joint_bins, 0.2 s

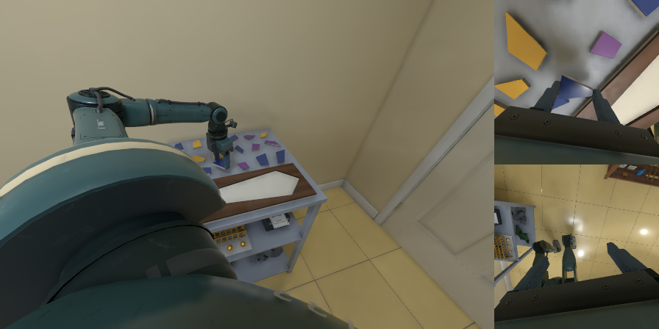R joints -12 125 34 125 -52 85 -133, 320 -266 296, 0 0 -100, 0 -100 0, 110. L joints 55 93 -72 93 91 -73 2, 345 563 52, 1 0 -100, 4 -100 0, 61. Torso joints 324. Base. Head 52 40. Camera 82 67 502, 48 60 -64, 78 -62 0

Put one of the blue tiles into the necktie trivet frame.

128 128 128 128 128 128 128 255 122 155 122 162 131 141 187 116 128 128 128 128 128 128
